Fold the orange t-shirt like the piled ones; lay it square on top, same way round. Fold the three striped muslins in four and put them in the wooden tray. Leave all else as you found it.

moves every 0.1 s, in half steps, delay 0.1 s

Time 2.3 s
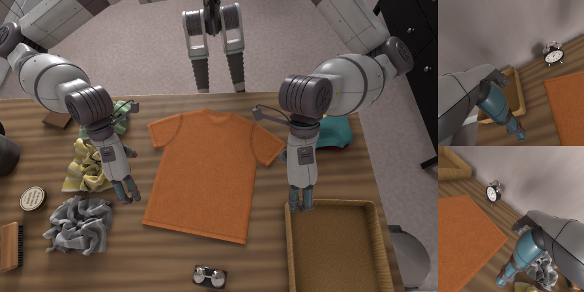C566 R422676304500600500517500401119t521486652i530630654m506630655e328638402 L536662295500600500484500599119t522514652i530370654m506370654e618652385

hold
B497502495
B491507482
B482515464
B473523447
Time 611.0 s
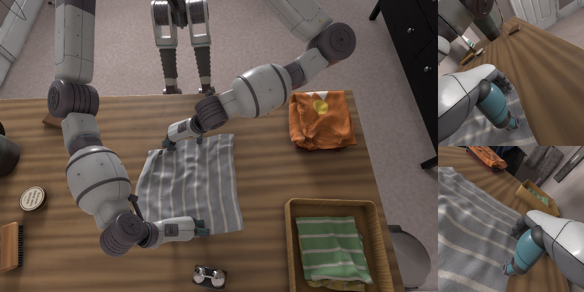C566 R460710267502600500600498507076t521509653i530606655m506606654e377651357 L453710347499600500599501511076t521491653i529394655m505394654e579651402

R507508501i500495500m500495500 L507508501t500495500i500504500m500505500
R508508500t500506500i500495500m500495500 L508508500t500495500i500504500m500505500
R508508500t501506500i500495500m500495500 L508506500t500495500i500504500m500505500
R507508498i500495500m500495500 L508506500t500495500i500505500m500505500
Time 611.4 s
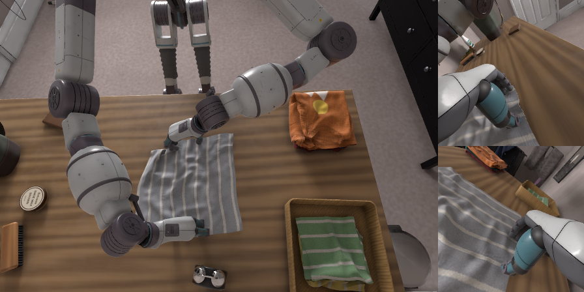C566 R461710267502600500600498507069t521511653i530600655m506601654e378651357 L454710348499600500599501511069t521487653i529397655m505399654e579650403

R507508498t500506500i500495500m500495500 L507506501t500496500m500505500
R507508498t500506500i500494500m500495500 L507506501t500496500i500505500m500505500
R507506501i500494500m500495500 L508508500t500496500i500505500m500505500
R507508501t500506500i500494500m500495500 L508508500t500496500i501505500m500505500
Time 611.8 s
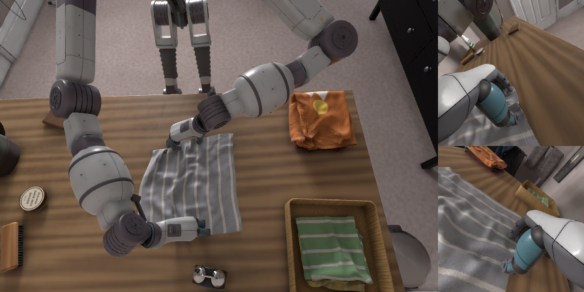C566 R462710267502600500600498507061t521513653i530594655m506595654e379651356 L455710348499600500599501511059t521482653i529401655m505405654e580650404

R508508500t500506500i500494500m500495500 L508506500t500496500i501505500m500505500
R508508500i500494500m500495500 L510506501t500496500i500505500m500505500
R508508500t500506500i500494499m500495500 L510508501t500496500i500506500m500505500
R508508500t500506500i500494499m500495500 L508508500t500497500i500506500m500505500
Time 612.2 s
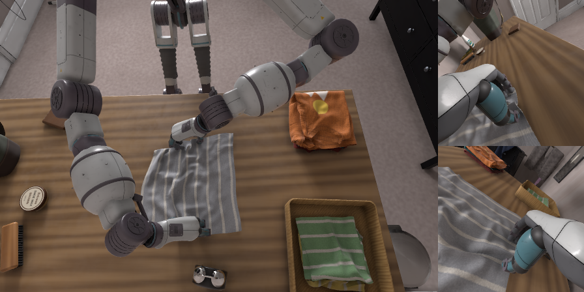C566 R463710268502600500600498507051t521516653i530587655m506588654e380651356 L456710348499600500599501511049t521478653i530405655m506411654e581649405

R508506500t501507500i500495500m500495500 L508506500t500497500i500506499m500505500
R510506498m500495500 L508508500t500497500i500506499m500505500
R510508498t501507500i500496500m500495500 L510508501t500497500i500505500m500505500
R508508500t500507500i500495500m500495500 L507506501t500498500m500505500
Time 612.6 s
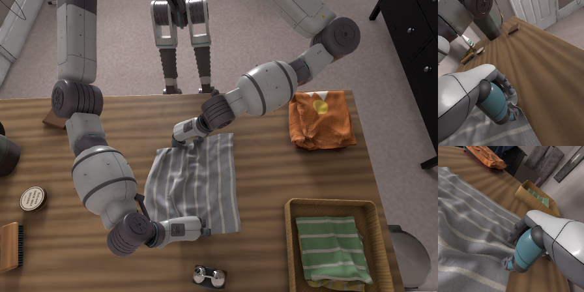C566 R465710268502600501600498507040t521519653i530579655m506581654e381650356 L458710348499600500599501511035t522471653i530413654m506419654e582649405

R508506500t500508500i500495500m500495500 L508506500t500498500i500504500m500505500
R508506500t500508500i500495500m500495500 L508508500t500498501i500505500m500505500
R510506501t500509500i500495500m500495500 L510508501t500497501i500505500m500505500
R508508500t500509500i500495500m500495500 L510508501t500497501i500505500m500505500
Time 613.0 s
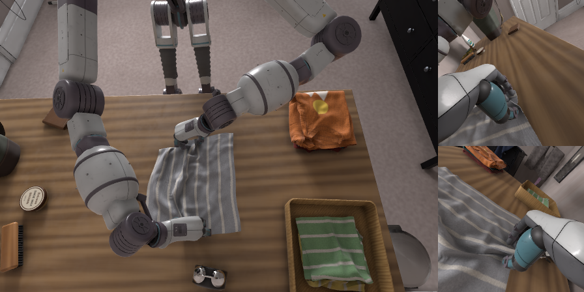C566 R466710268502600501600498507030t521523654i530573655m506575654e382650356 L459710348499600500599501511026t522468653i530417654m506425654e583648406

R508508500t500509500i500495500m500495500 L510508501t500496500i500505500m500505500
R510508498t500510499i500495500m500495500 L510506501t500496500i500505500m500505500
R511506500t500510499i500494500m500495500 L510506501t500496500i500505500m500505500
R511506500t500510499i500494500m500495500 L508508500t500497500i500506500m500505500
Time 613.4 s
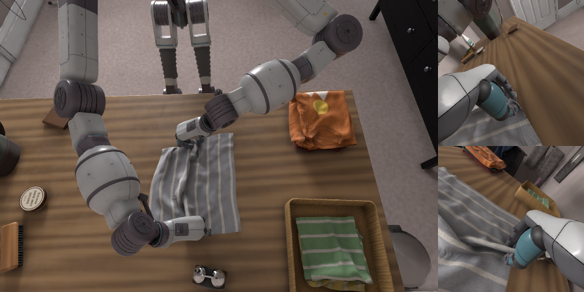C566 R467710268502600501600498507018t521529654i530567655m506568654e383650356 L461710348499600500599501511014t522462653i530422655m506431655e584648407

R508506500t500508500i500495499m500495500 L508508500t500496500i500506500m500505500
R508506500t500507500m500495500 L508508500i500506500m500506500
R508508500t500508500 L508506500t500496500i500501499
Rt500509499 L507506501t500495500
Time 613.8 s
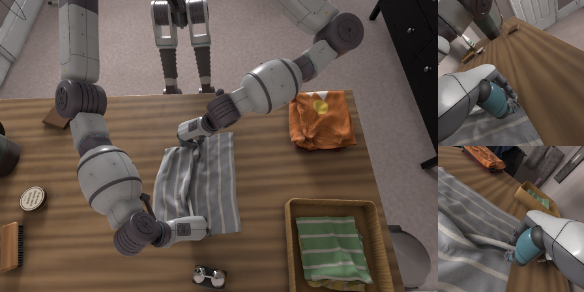C566 R469710268502600501600498507002t521537654i530558653m506562655e384650356 L462710348498600500599502511005t522458653i530428655m505437655e585647408

R504508499t501510499 L506508500
R504508499t501511499 Lt500495500
Rt501514497i500497499m500497499 Lt500495500i500499500
Rt503528490i499487494m501493496 L501506499t500498500
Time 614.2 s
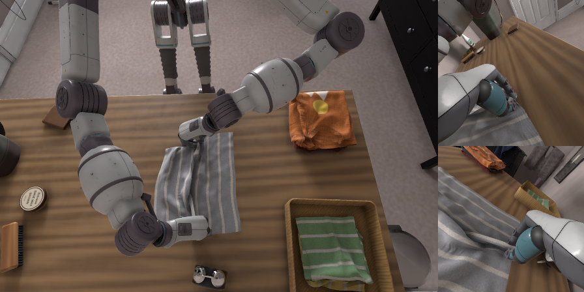C566 R470710268502600501600498507000t521540655i530559654m506560655e384650356 L463710348499600500599501511001t522454653i530427654m505439655e585647409

R501506499t505540483i498478490m501489494 Lt501485495i500509497m501506497
R501506499t505541482i498476488m501489494 Lt503472488i499519493m501510494
Rt505540482m501490494 L500506500t504463482i499523490m502513492
Li499519492
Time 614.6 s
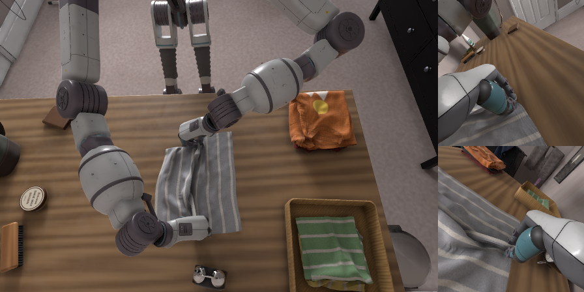C566 R470710268502600501600498507000t521543654i530560654m506557653e384650356 L463710348499600500599501511000t523450653i530432653m505439655e585647408

Ri497476488 Lt504467484
hold
R500504500 L501504501
R499498499 L499498501
R497488500500500500500 L499490501
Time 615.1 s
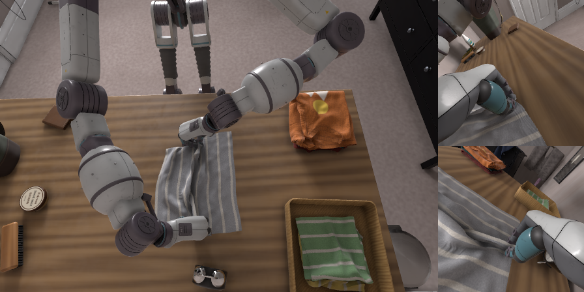C566 R470710268502600501600498507000t522544654i530560654m507557653e384650356 L463710348499600500599501511000t523450653i528431653m507439655e585647409

R492474500 L496476501
R490464502499500501500 L493464502
R487456502 L490458504500502500500
R487454502500500503500 L490456504
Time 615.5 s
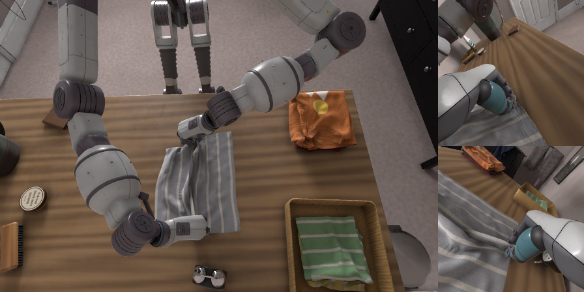C566 R469706268502600500600498507000t522544654i530560654m507557653e382649356 L462706349499600500599501511000t523450653i527431653m507439655e585646408

R483452500 L489454503501502499500
R483454503 L486452503501502499500
R479456505 L485454504
R476456505500502500500 L483456506500502500500
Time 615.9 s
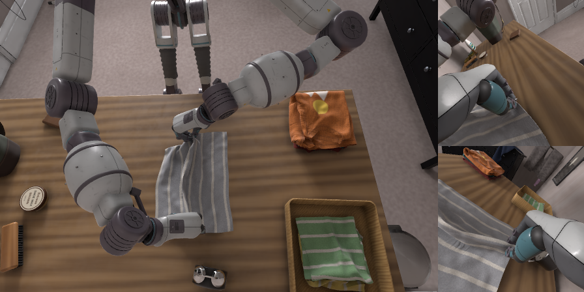C566 R466696268501600500600499507000t522544654i530560654m507557653e377647355 L460696349499600500600501509000t523450653i527431653m507439655e585644405

R475456506 L480456506500504500500
R472456506500502500500e462484496 L477456506
R470458505501502501500 L477458506503504500500e488486472
R470458505501504501500 L477458506
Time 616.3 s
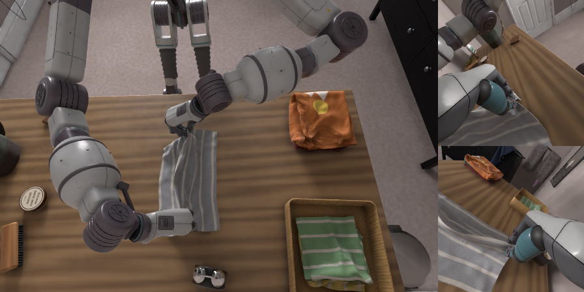C566 R461687270500600499600500506000t522544654i530560654m507557653e371645355 L457687351499600500600501507000t523450653i527431653m507439655e583642401

R472460506 L477458506500504500500
R472458506 L477456506
R472458506501502499500 L477456506500502500500
R473458505 L477458506500502500500
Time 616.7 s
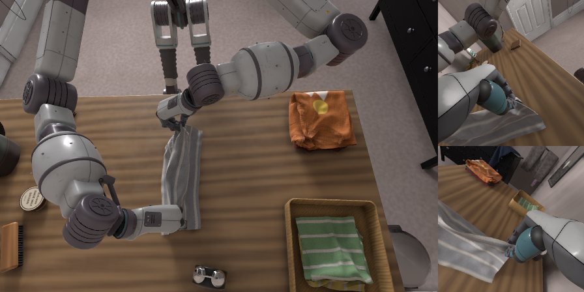C566 R455679271500600500600500504000t522544654i530560654m507557653e364642354 L452679352500600500600500505000t523450653i527431653m507439655e580639396

R470458505500502500500 L477458506500504500500
R470458505500502500500 L477458506500504500500
R472460506 L477456506
R472460506500504500500 L479458507500504500500
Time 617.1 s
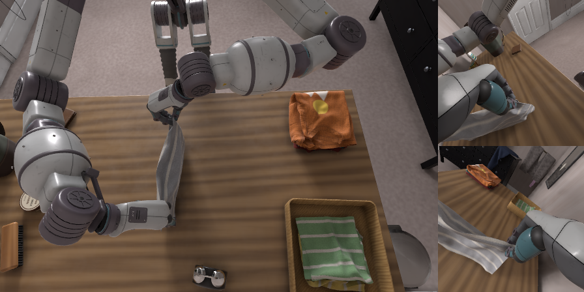C566 R449670272500600500600500503000t522544654i530560654m507557653e358640355 L448670353500600500600500503000t523450653i527431653m507439655e577637391

R475460506 L479460505e485480475
R476464505 L482466505
R482472502 L486472503
R487482502503502500500 L490482504503502500500
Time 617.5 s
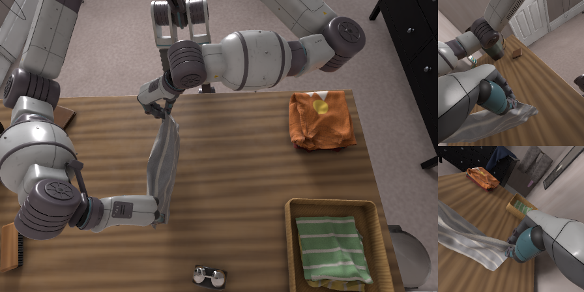C566 R444662273500600499600500501000t522544654i530560654m507557653e354638355 L444662354500600500600500501000t523450653i527431653m507439655e574634386

L496490501
R497496500 L499496499
hold
hold
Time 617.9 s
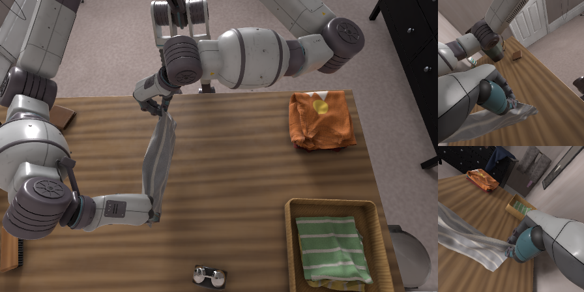C566 R442660273500600500600500500000t522544654i530560654m507557653e353637355 L442660355500600501600500500000t523450653i527431653m507439655e573633385

hold
hold
hold
hold
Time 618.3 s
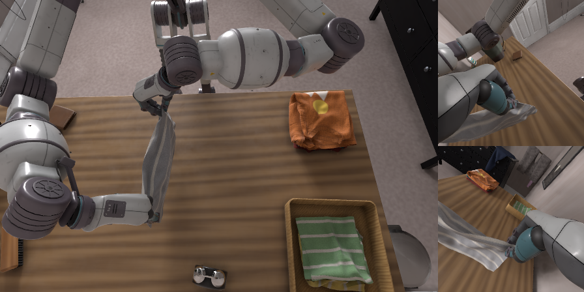C566 R442660273500600500600500500000t522544654i530560654m507557653e353636355 L442660355500600501600500500000t523450653i527431653m507439655e573633385

hold
hold
hold
hold
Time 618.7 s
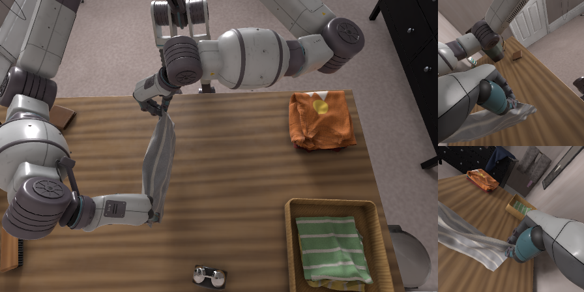C566 R442660273500600500600500500000t522544654i530560654m507557653e353637355 L442660355500600501600500500000t523450653i527431653m507439655e573633385

hold
hold
hold
R550448501 L547446501
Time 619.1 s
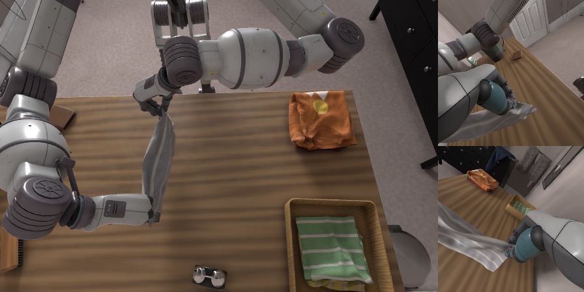C566 R442660273500600500600500500000t522544654i530560654m507557653e353637355 L442660355500600501600500500000t523450653i527431653m507439655e573633385

R582400502e556440468 L579398502
R537392502 L534394500
R443448504499500501500 L446450504
R370552496 L373548499e410532421
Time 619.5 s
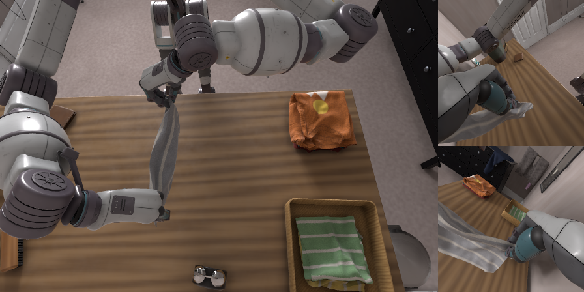C566 R452645273500600500600500500000t522544654i530560654m507557653e359628351 L452645355499600500600501501000t523450653i527431653m507439655e578626388

R363622492 L364618494500500497500e413562443
R455600495 L459596496e482546499
R572504500 L572506500e557494550
R650410506 L647416503
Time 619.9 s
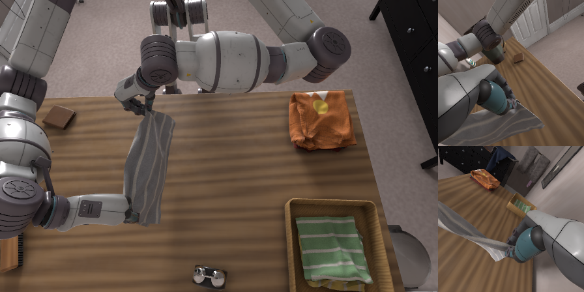C566 R429661272501600501600499499000t522544654i530560654m507557653e345637358 L430660355501600502600499500000t523450653i527431653m507439655e564634377

R643384511 L640388511
R537424505 L535426504
R421496496e451498511 L422496497
R354582489e406544537 L357580492e407546421
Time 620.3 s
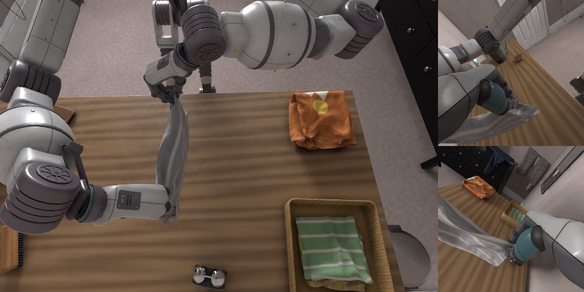C566 R455644274500600500600500501000t522544654i530560654m507557653e361627350 L455643355499600499600501501000t523450653i527431653m507439655e580624389

R367624491e414564545 L371622492e416562443
R469596500 L472592500
R565530505 L565532505
R588486507 L585492504
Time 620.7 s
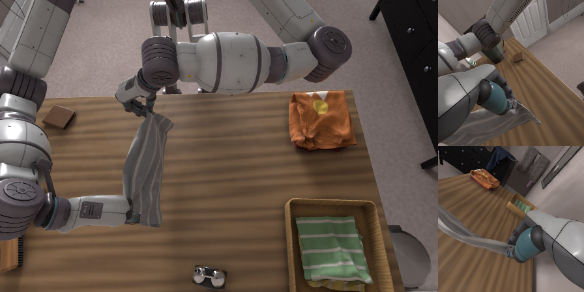C566 R430661272501600501600499499000t522544654i530560654m507557653e346637358 L431660354501600502600499500000t523450653i527431653m507439655e565634378

L544496506
R497502497
hold
hold
